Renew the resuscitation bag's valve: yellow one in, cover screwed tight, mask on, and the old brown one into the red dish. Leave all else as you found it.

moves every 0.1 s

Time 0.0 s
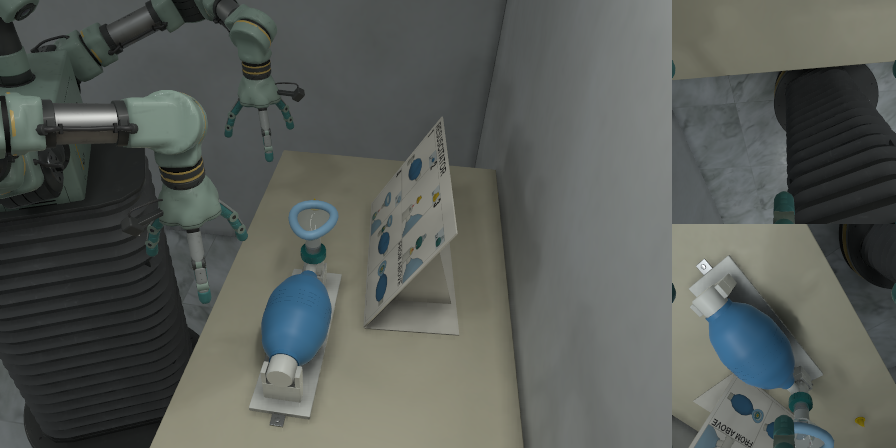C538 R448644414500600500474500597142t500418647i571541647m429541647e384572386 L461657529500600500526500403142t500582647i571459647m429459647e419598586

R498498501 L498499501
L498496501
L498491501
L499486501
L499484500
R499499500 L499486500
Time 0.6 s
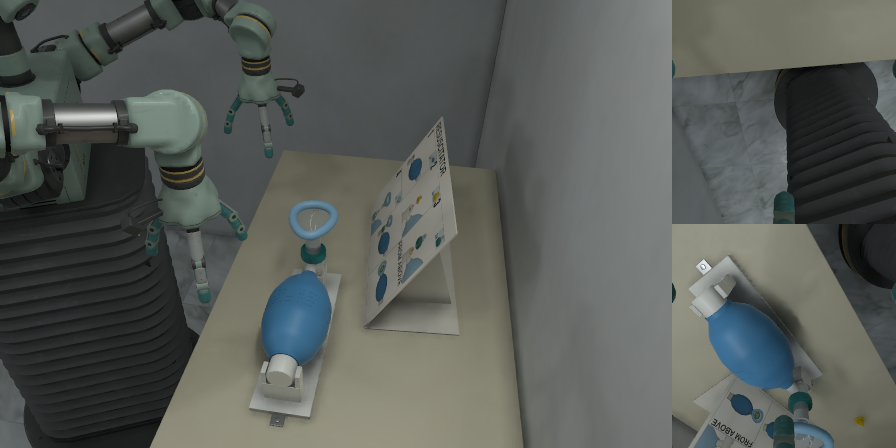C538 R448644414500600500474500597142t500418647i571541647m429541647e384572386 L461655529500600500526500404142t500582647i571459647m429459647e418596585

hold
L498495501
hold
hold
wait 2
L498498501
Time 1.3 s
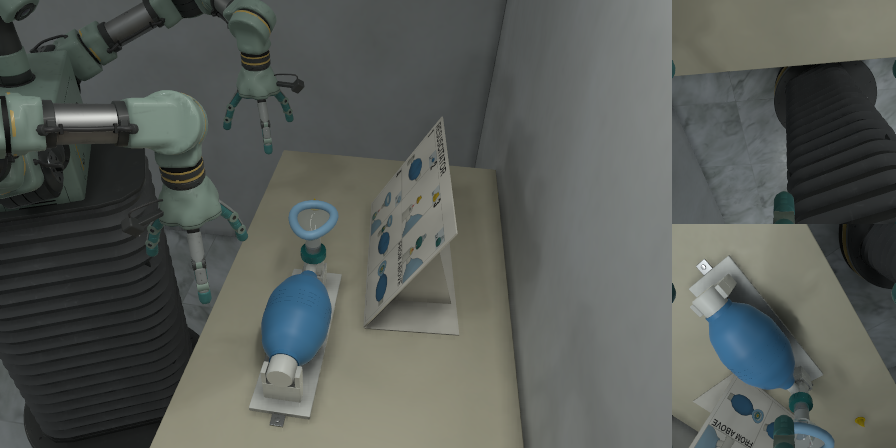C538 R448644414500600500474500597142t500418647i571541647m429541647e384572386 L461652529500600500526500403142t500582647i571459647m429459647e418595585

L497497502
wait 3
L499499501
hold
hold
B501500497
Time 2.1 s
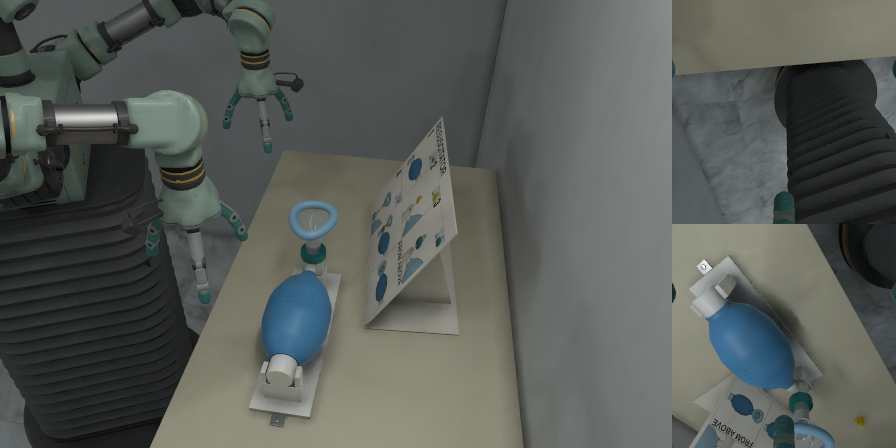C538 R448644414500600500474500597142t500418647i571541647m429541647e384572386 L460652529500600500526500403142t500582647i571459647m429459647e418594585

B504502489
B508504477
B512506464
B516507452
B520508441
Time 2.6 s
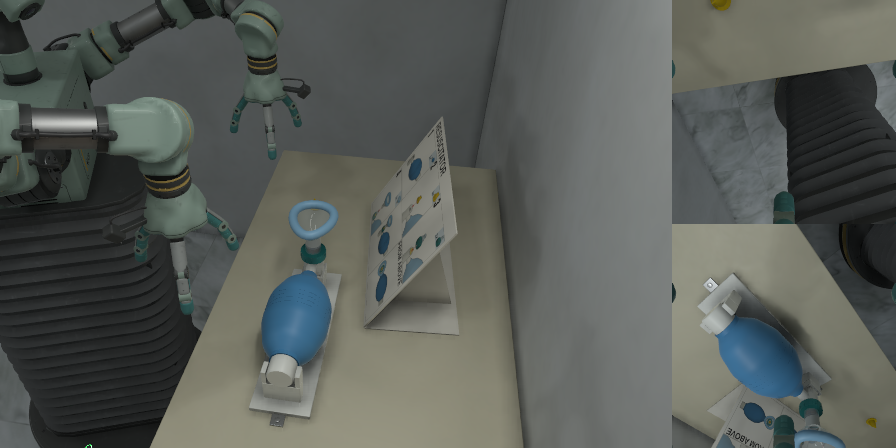C538 R443644408500600500483500598142t500418647i571541647m429541647e378572386 L466652521500600500517500402142t500582647i571459647m429459647e428595581

B523509432
B525510424
B527510419
B529511415
B529511414
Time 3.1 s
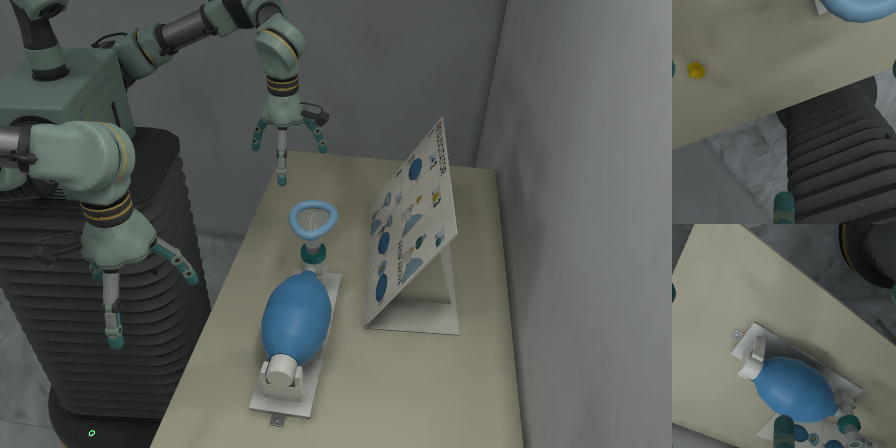C538 R427644392500600500509500600142t500418647i571541647m429541647e357572388 L478652496500600500492500400142t500582647i571459647m429459647e457594564

B528511415
R499498502 B527511418
B526510423
B524509430
B520508440
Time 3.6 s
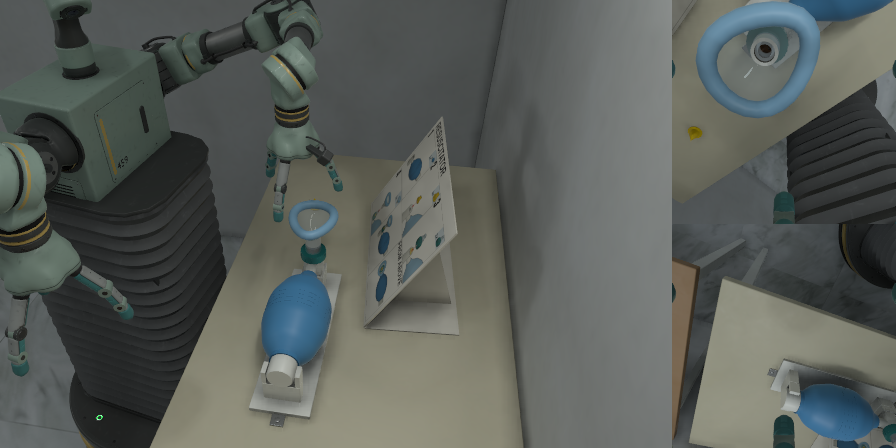C538 R407644382500600500533500594142t500418647i571541647m429541647e337572396 L483652470500600500467500406142t500582647i571459647m429459647e481594538

B516508450
B513506461
B509504474
B504502487
L499499501
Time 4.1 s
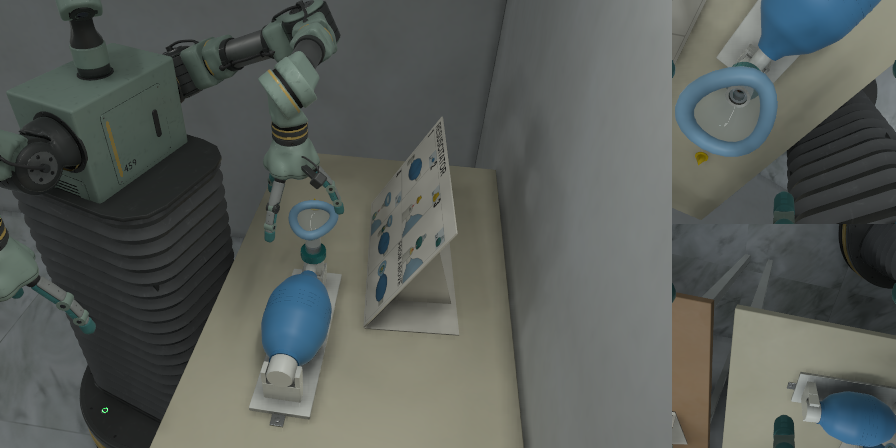C538 R396644379500600500546500589142t500418647i571541647m429541647e329572402 L483652455500600500454500411142t500582647i571459647m429459647e489594525

hold
hold
hold
hold
Re501505495
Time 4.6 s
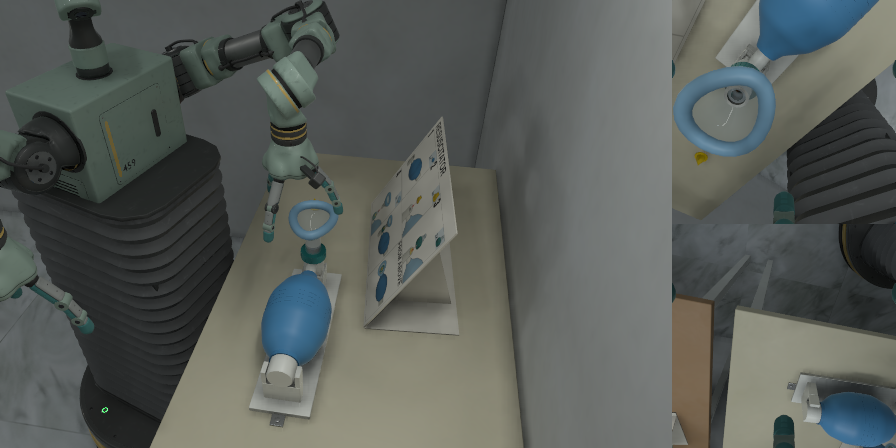C538 R395644379500600500546500589142t500418647i571541647m429541647e330572402 L482652455500600500454500411142t500582647i571459647m429459647e489594525

Re496517486
Re492531477
Re492540472
Re494544470
Re497544472
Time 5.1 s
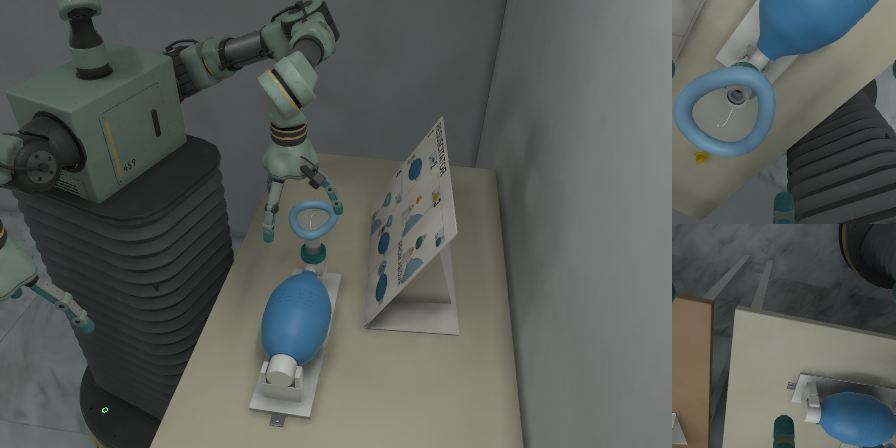C538 R395644379500600500546500589142t500418647i571541647m429541647e326583395 L482652455500600500454500411142t500582647i571459647m429459647e489594525

Re500543473
Re503542475
Re505540478
Rt500504500i497498500m503498500e507536481 Lt500496500i496502500m504502500
R498500501t500512500i490494500m510494500 L499499502500499500500t500488500i489506500m511506500
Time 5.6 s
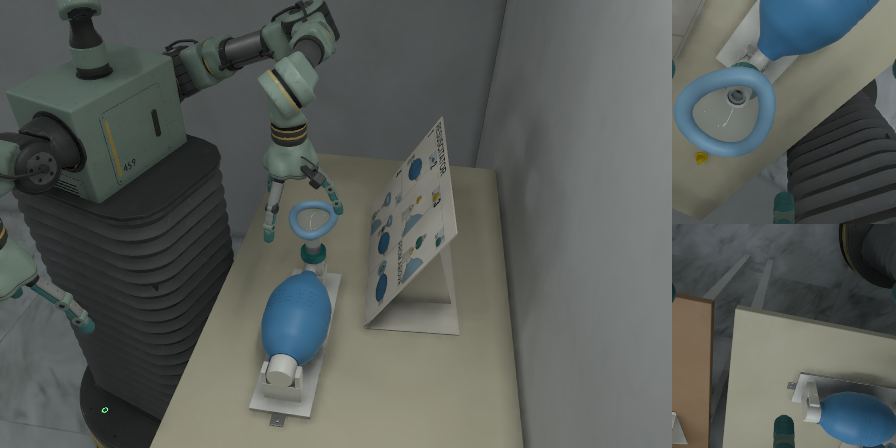C538 R395644379500600500546500589142t500419647i570540647m430540647e326599386 L482652455500600500454500411142t500581647i570459647m430460647e489594525

R496502500500499500500i490494500m510494500 L500498502500498500500t500488500i490506500m510506500
R489508497500496500500t500510499i491495499m509495499 L500499504500495500500t500490500i492505500m508505500
R483515494500493500500t500507500i491495500m509495500 L501499506500491500500t500499501i495503501m505503501
R480519492500492500500t500505500i490495500m510495500 L502500507500489500500t500485502i476514502m524514502
R480521492500492500500t500505500i490494500m510494500e488537495 L502500507500489500500t500501500i499500500m501500500
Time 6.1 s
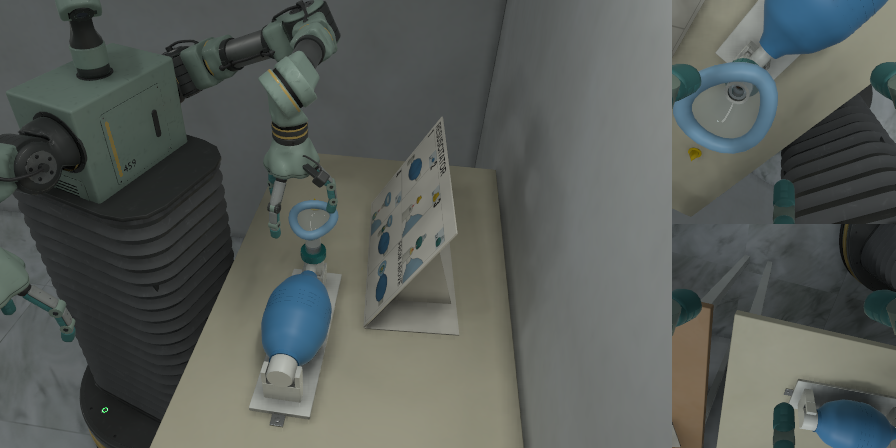C538 R392648377500600501542499591112t500435647i554531647m446531647e324608384 L483652456500600500460500408112t500567648i554469648m446469648e489595526

R482521493500492500500t500506500i490494500m510494500e490536496 L502500507500490500500t500501498
R483521494499492501500t500507500i490494500m510494500e489531498 L502500506500490500500t500506498i511494498m489494498
R484520494499492501500t500508500i490494500m510494500e489519502 L502500506500490500500t500501499
R492528500499489501500t500509500i490494500m510494500e490515502 L502499508500486500500m498499499
R507543511500483500500t500509500i496498500m504498500 L504500512500480500500
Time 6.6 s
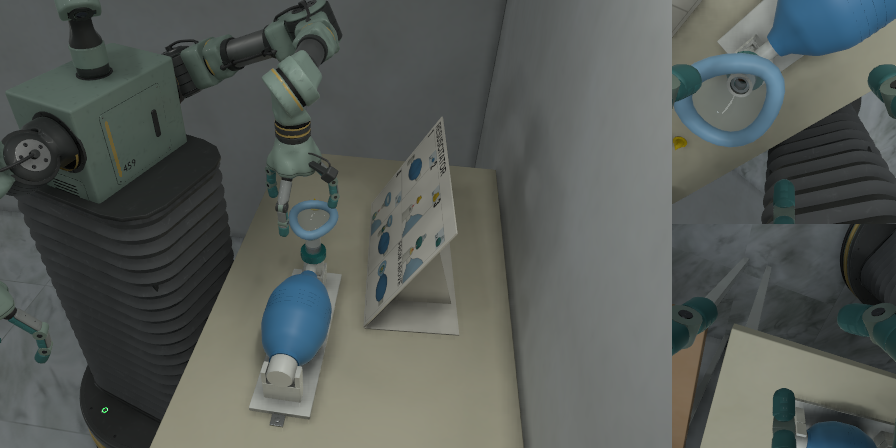C538 R386656374500600500533500594085t500444647i541524647m459524647e319618384 L484653457500600501472500404117t500567647i557467647m443467647e490595528

R527549524500479500500t500509500i496498500m504498500 L505500514500475500500
R546542534500476500500t500510500e553563472 L506501514500473500500
R560529540500477500500t500505499i491495498m509495498e578571469 L506501514500473500500
R572517546500476500500t500502500i499499500m501499500 L506502514500472500500
R582509552500474500500t500507499i492495498m508495498e607538479 L506502515500471500500
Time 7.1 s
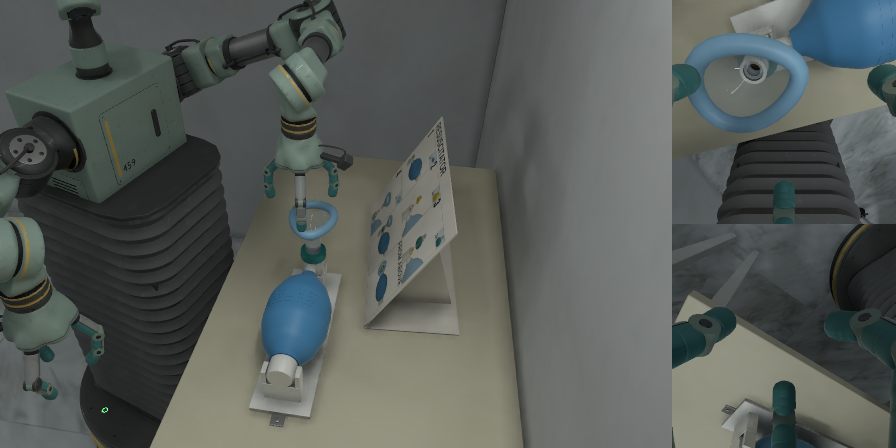C538 R399671383500600501506499600064t500456646i533519646m467519646e337638375 L486653462500600500504500400118t500567647i558467647m442467647e493596533

R588504556499472500500t500503501i503502501m497502501e611512487 L506501517500469499500
R590500557499471499500t500502500e608491496 L507501518500468499500
R590499557499471499500e604477505 L507501518500467500500
R590498557500471499500t500499500i502501500 L506501517500468500500
R590497557500472499500 L506501516500469500500
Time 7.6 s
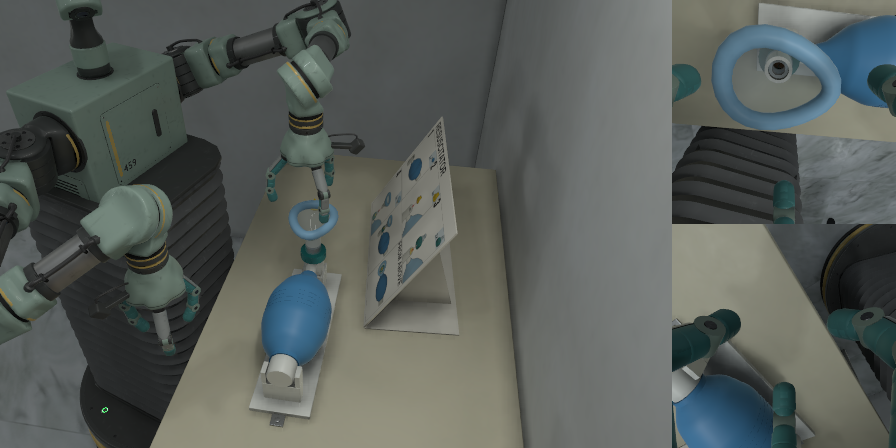C538 R433674403499600500469500595065t500460646i535520647m465520647e379637373 L489654468500600500544500410118t500567647i558467647m442467647e495598538

R590497556501472499500 L506501515500470500500
R588497555501472499500 L505501513500474500500
R585497553501473499500 L504501511500479500500
R577497548500476499500 L502500509500485500500
R566497542500479499500 L501500506500491500500
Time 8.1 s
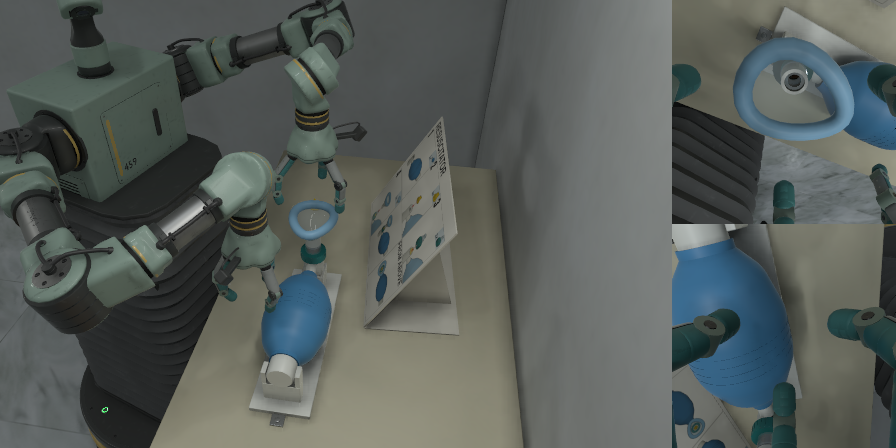C538 R470673425499600500434499575066t500459647i535520647m465521647e414632387 L491655473500600500574501433118t500567647i558467647m442467647e497599543

R550497532500484499500
R534498522501489499500
R520499512501494499500
R509499506501497499500
hold
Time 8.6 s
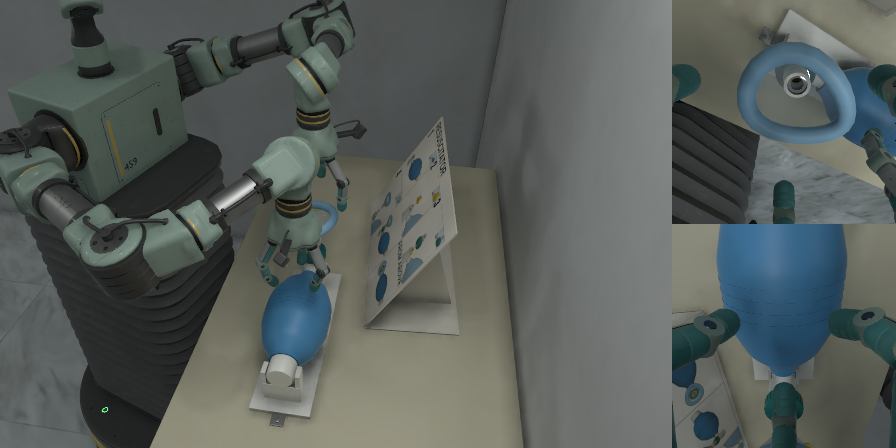C538 R484672434499600500423499564066t500459647i535520647m465521647e426629398 L491655473500600500577501436118t500567647i558467647m442467647e497599543

hold
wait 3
R499498501
R498497501 L498499500
hold
hold
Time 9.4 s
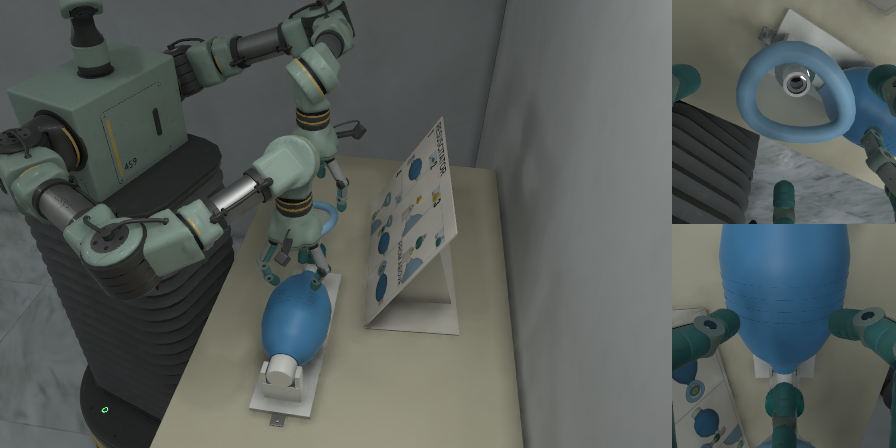C538 R484672434500600500423500564066t500459647i535520647m465521647e426629398 L491655473500600500577501436118t500567647i558467647m442467647e497599543

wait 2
R498502499 L499501499
R498505498 L498505498
R497512496 L497514496
R497517496 L497523496499499499500t500495500i497501500m504502500
R498521497499500500500 L497529497t500494500i497502500
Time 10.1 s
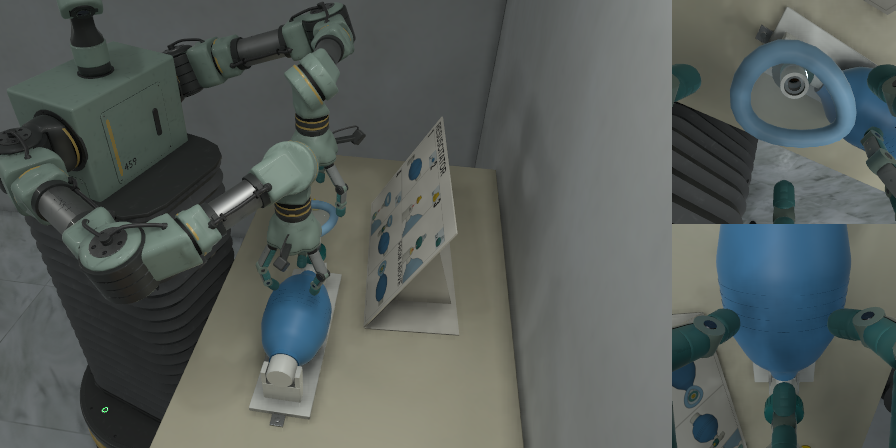C538 R484675433500600500423500564066t500459647i535520647m465521647e425631397 L491659472500600500577500436116t500566647i557467647m443467647e497601542

R498521499 L498531499i496502500m504503500
R499518500 L499525500500500500500i496502500m504503500
R499514500 L499518501m504503500
R499510500 L499509501t500499500i496502500m505502500
R499510500500500500500 Lt500498500i496502500m505502500
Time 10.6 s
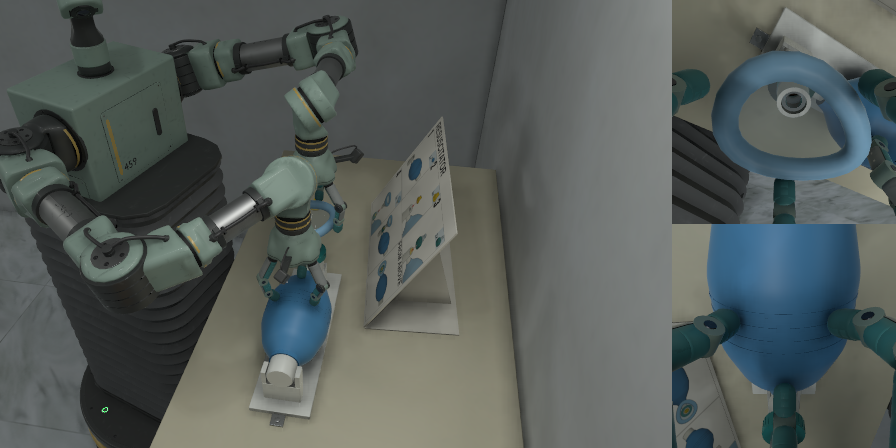C538 R484680433500600500423500564066t500459647i535520647m465521646e425635396 L491668472500600500577500436105t500561647i553469647m448471647e499607541

R499510499m499500501 Lt500497500i496502500m505502500
R499510499 Lt500496500i496502500m504503500
Lt500499500i496502500m500501500
Lt500501500i496502500
Rm499500502 Lt500499500i499501500m502501500
Ri500500501 Lt500482499i480512497m523513497
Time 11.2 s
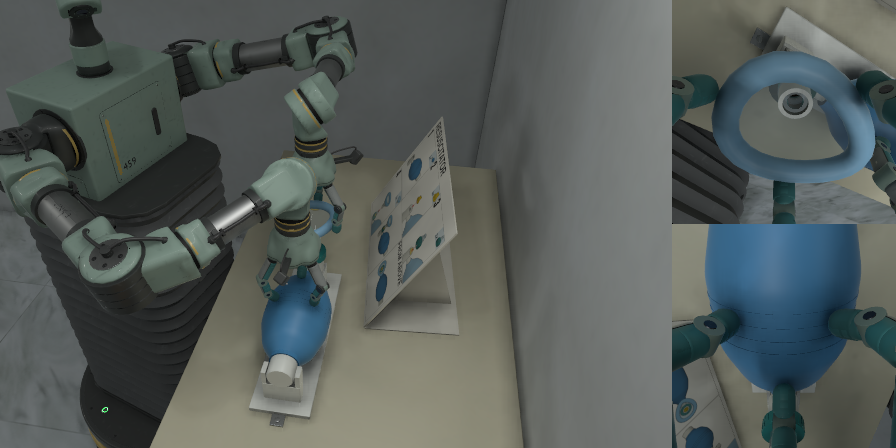C538 R484681433500600502423499564066t500459647i536521646m465520645e425635396 L490668472500600500577500436097t500559647i547472647m451472646e499608541

Rm498501503 Lt500465494i460524487m542524487
Lt500454488i448530476m554531476
Lm552531476
Ri500499501
Rm498500503
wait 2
Rm500499502 L500498500
hold
Rm502499501
Ri499499501
Rm503498501
Rm504498500
Ri499498501
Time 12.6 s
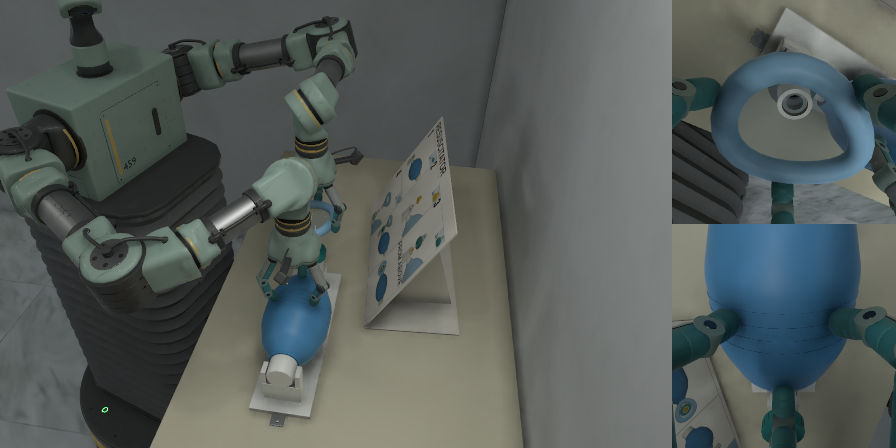C538 R484681433500600502423499564069t500459647i536521647m462522647e425635396 L491669472500600500577500436092t500556646i545473646m454472646e499608541

Rm505498500 L500497500
L500496500t500457489m551533476
Rm506497500 L500492500
L500486500
Rm507497500 L500479500
Ri498499501 L499476500
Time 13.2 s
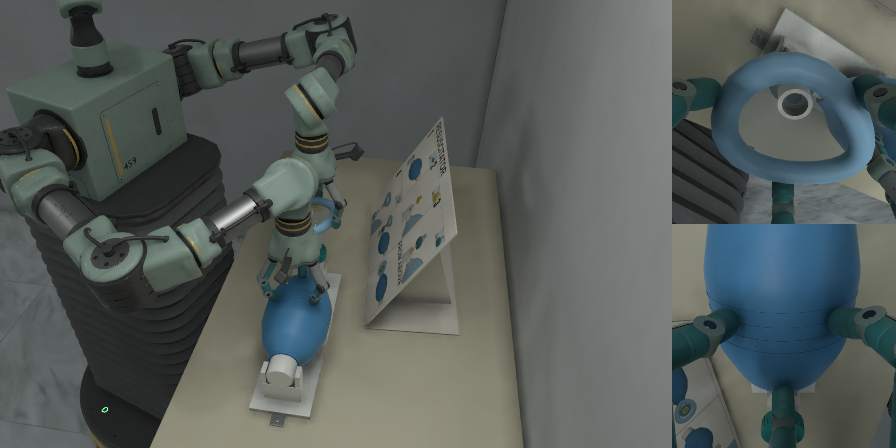C538 R484681433500600501423499564068t500459647i536520647m462521647e425635396 L491665472500600500577500436092t500556646i545473646m454472646e499606542

Ri498499501m508497500 L499476499
L499478500
R499507498t500495500i501501501m504499500 L501484506
R499504498i502501501 L505490518
R499496498i502502501e501501501 L510495535
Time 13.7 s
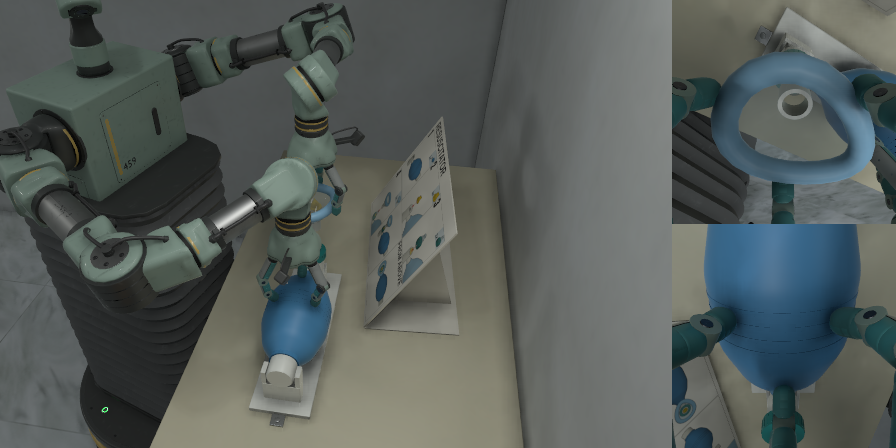C538 R484681433500600501423499564071t500456647i537522647m462522647e425635396 L491658473500600500577500436092t500556646i545473646m454472646e498601543

R499484499t500499500i503501500m504499500 L515498553
R499475504498503500500 L519498567
R500469513499509500500i501500499m502499499 L520498576
R502473528499522500500i500500499m497501500 L520498580
R505483544500540500500 L521499581
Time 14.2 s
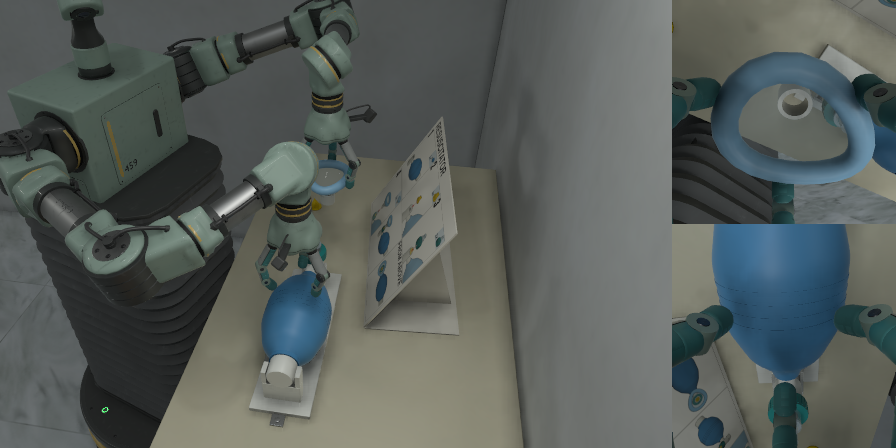C538 R484675434500600500426500567072t500454647i539522647m465521647e427631398 L498658493500600500577500436092t500556646i545473646m454472646e499602567

R508492557500556500500m496501500 L522499580
R510497567500568500500 L522499579
R510499568500573500500 L522499577
R509499565500573500500e532509548 L520499575
R507500555500572500500t500502500i499500500m501500500e524500539 L520500574
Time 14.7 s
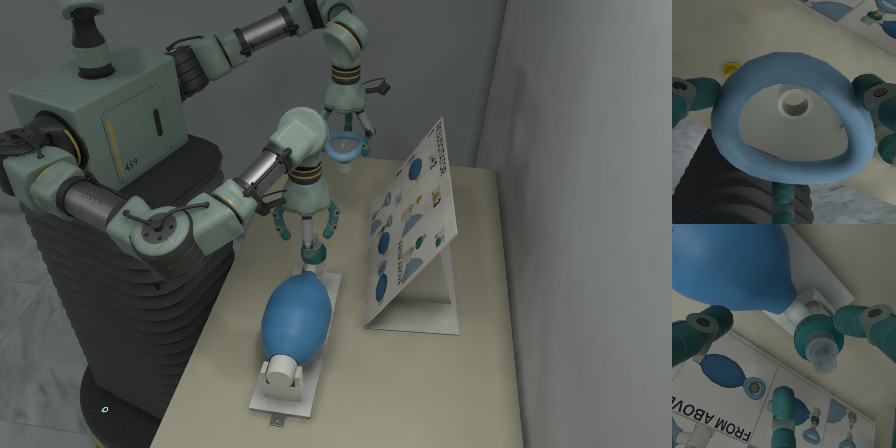C538 R488672459500600500503500600074t500454647i539522646m461522647e439635413 L508658527500600499577500436092t500556646i545473646m454472646e492605596

R504504540500572499500t500509499i489494498m511494498e516495527 L520504574
R502511525500569499500t500502500i499499500m502499500e509497516 L520514575
R500521512500559499500t500508498i491494498m510495498e503506506 L521533576
R500527505501544500500t500499500i502501501m498501501e501515503 L519552572
R499528501501527500500 L516570562
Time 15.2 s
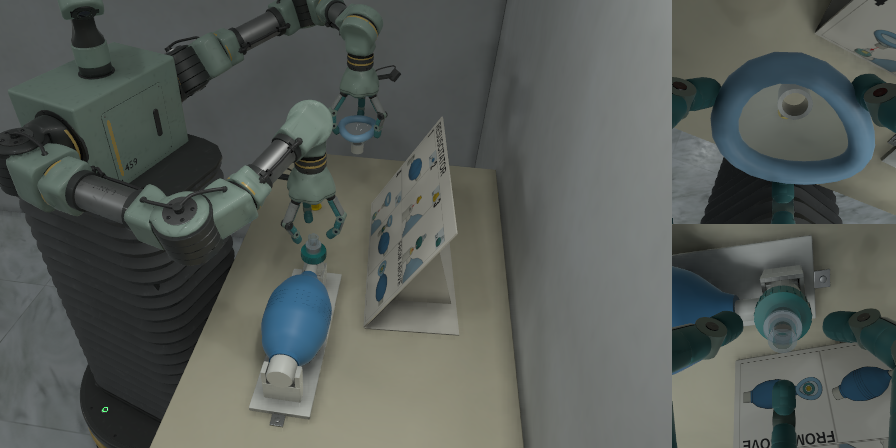C538 R490677470500600499577500564058t500462645i532518645m469518646e443635420 L517666556500600499577500436092t500556646i545473646m454472646e481614617

R499523500 L512577547
L507577529
R498506499 L502567515
L499548505
L498528501
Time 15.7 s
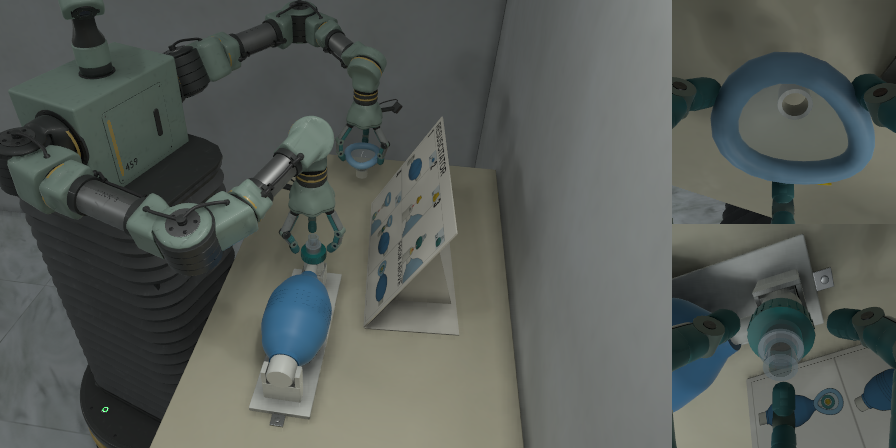C538 R490683470500600500584500554065t500459646i535520647m465520647e443640420 L520694568499600500577501436092t500556646i545473646m454472646e477626624

L498513499
hold
hold
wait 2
Lm550534476
hold
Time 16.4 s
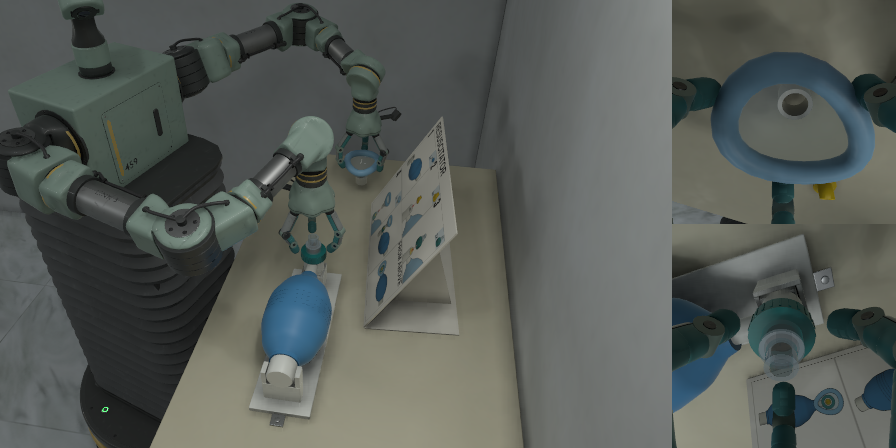C538 R490683470500600500584500555065t500459646i535520647m465520647e443640420 L520697568500600500577500436092t500556646i545473646m454472646e478627623

hold
R498499499 L498498499
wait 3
R499501499500502500500 L498499500
R499505499500504500500t500503500i496498500m504498500 L498501500
R499511499500507500500t500504500 L498504500
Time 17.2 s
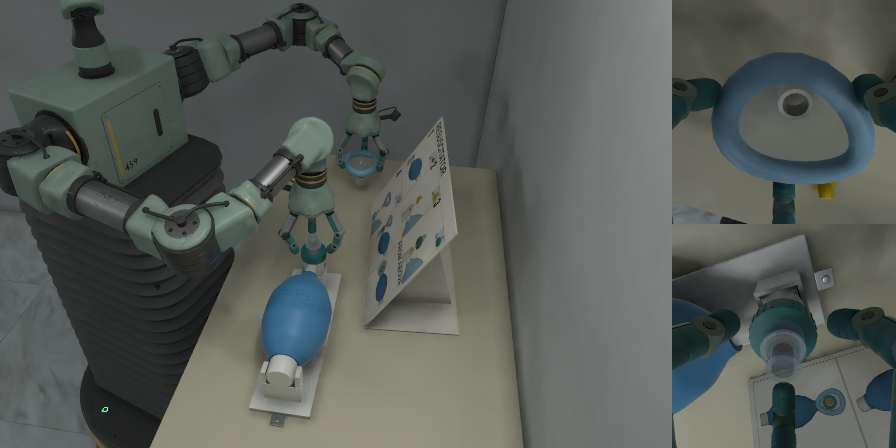C538 R490684469500600500585500553064t500460646i535520647m466520647e443640420 L520697568500600500577500436092t500556646i544473646m453473646e478627623

R499516499500510500500t500504500i496498500m505498500 L499507500
R499516499500510500500t500504500i496498500m505497500 L499507500
R499513499500509500500t500504500i496497500m504497500 L499505500t500466494i460524486m541526486
R499508499t500504500i496497500m504497500 L499502499t500488500i485509499m515510499
Rt500504501i496498500m500500499 Lt500501500i501500500m499500500
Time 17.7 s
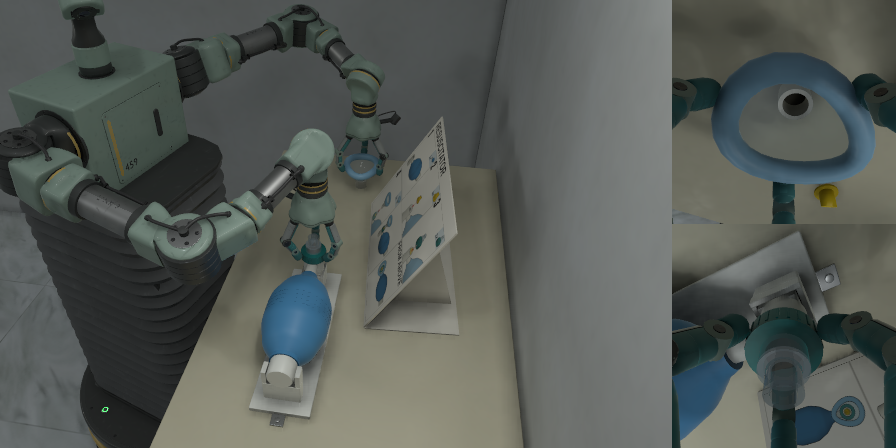C538 R490689469500600500590500543050t500466646i529516647m471516647e442645420 L520700568500600500577500436093t500556646i545473646m453472646e478628623

Rt500504501i499500500m499501500 Lt500502500i502499500m498499500
Rt500501500i498499500m502499500 Lt500503500i502499500m498499500
Rt500514494i480489491m522488491 Lt500503500i503498500m497499500
Rt500528486i464479478m538478477 Lt500511500i512494500m490494500
Rt500537478i455474464m546474463 Lt500508500i511495500m492495500
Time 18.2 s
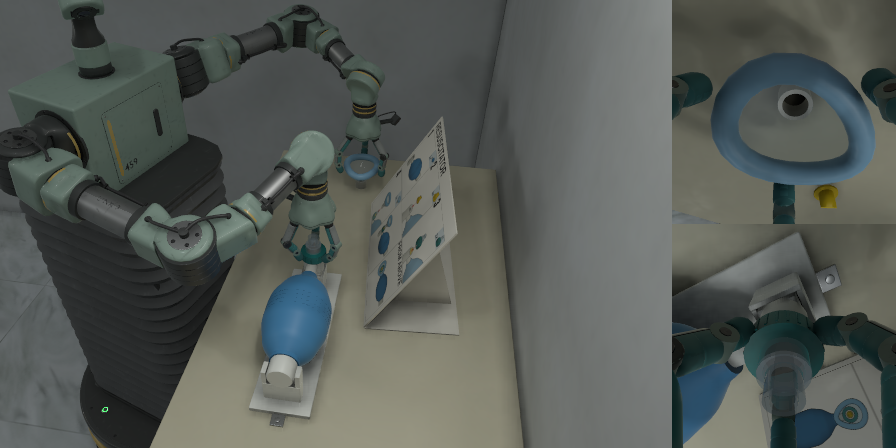C538 R490690469499600500591501543045t500470646i526515646m473515646e442645420 L520700568500600500577500436111t500566646i553468647m445468646e478628623

Rt500536479i456475465m545475464 Lt500505500i508497500m494497500
Rm545475465 L498498500
R499498500 Lt500499500
Rt500534481
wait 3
R499498500500488499500 L499493500
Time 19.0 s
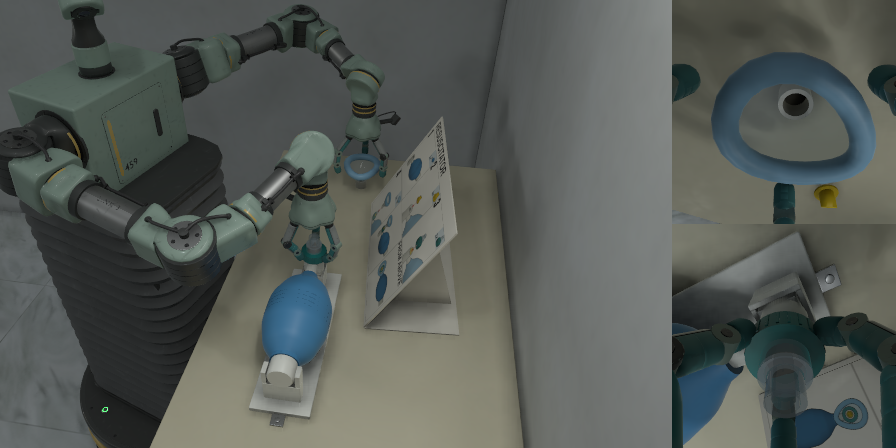C538 R490690469500600500591500542044t500471645i526515646m473515646e442646420 L520700568500600500577500436118t500567646i558467647m442467646e478628623

R499499500500474499500 L499484500
R499499499500454499500 L499465500
R499499499500438500500 L498447499
R499499499500426500500 L498436499500498500500
R499499499500421500500 L498437499500495500500t500496500i497502500m504502500
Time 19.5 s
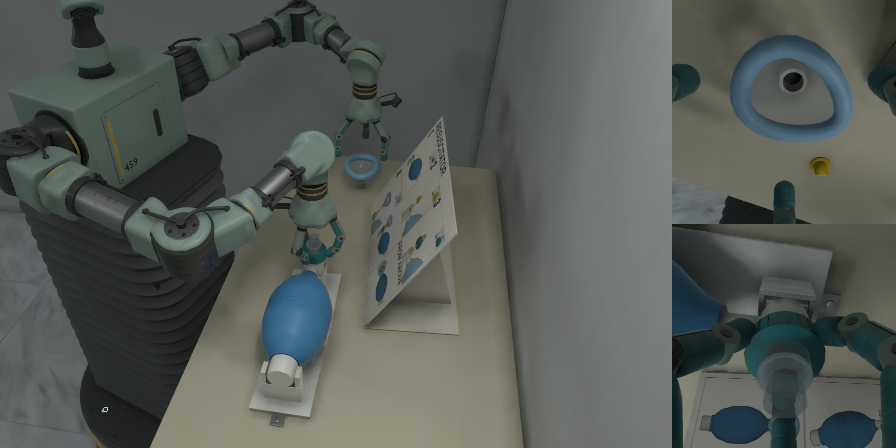C538 R490690469500600500544500590044t500471645i526515646m473515646e442641419 L520685568500600500577500437118t500567646i558467647m442467646e477625624

R499499500500419500500 L499452500500488500500t500488500i490506500m511506500
R499499500500419500500 L499470500500480500500m511506500e502488496
R499499500499419500500 L499485500500472500500t500492500i490505500m511506500
R499499500500419500500 L499494500500467500500t500496500i490506500m511506500
R499499500500419500500e501484502 L498497500500464500500t500497500i490506500m511506500
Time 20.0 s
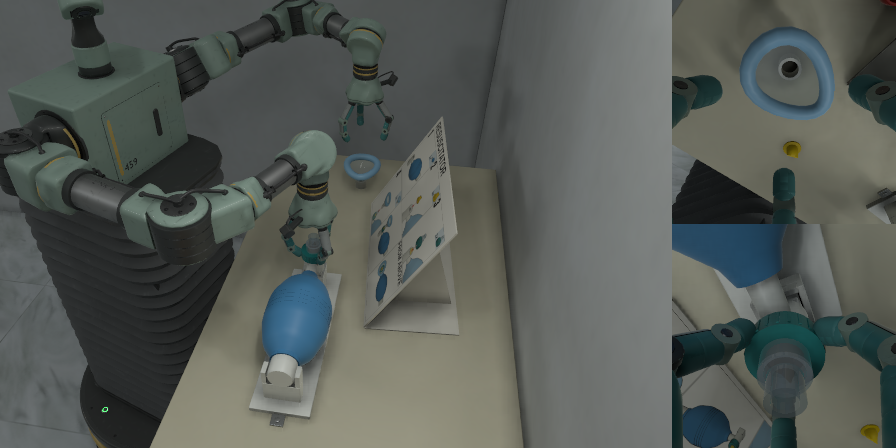C538 R491690469500600500451500587044t500471645i526515646m473515646e442632418 L520676568500600499591499458090t500555646i546474647m456474646e476621624

R499499500500419500500 L498498500500463500500t500495500i490506500m511506500
R498499499500419499500 L498499499500462501500t500492500i490506500m510506500
R498499499500419499500i456476466m546476465 L499499499500462500500t500490500i489506500m510506500
R498499499500418500500 L499499499500462500500t500488500i489506500m510506500
R499499499500418500500 L499498499501463500500t500488500i489506500m510506500
